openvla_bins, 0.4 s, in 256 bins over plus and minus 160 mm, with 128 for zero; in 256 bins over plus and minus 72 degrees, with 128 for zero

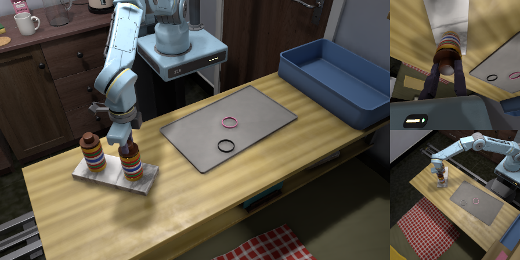R -181 29 899, 2 74 67, 15 -67 73, 28. Base. Camera 775, -2 -74 -68

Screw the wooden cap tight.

132 130 127 129 157 155 72 128 128 128
